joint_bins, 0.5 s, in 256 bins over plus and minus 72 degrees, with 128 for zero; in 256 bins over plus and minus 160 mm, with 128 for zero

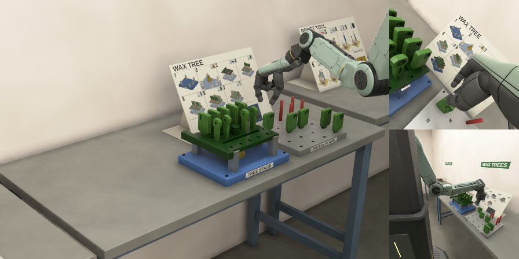R joints 84 16 84 26 -68 -41, 242 -577 139, 6 -5 -100, 70 -71 8, 11, tips 19 35 149, 21 77 151, 8 53 89, -13 48 79. Torso joints 824. Base. Camera 1071 1332 863, -26 -89 -38, -96 28 2

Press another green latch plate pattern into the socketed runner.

124 127 118 107 148 161 25 128 128 128 128 128 128 128 128 128 128 128 128 128 128 128 128
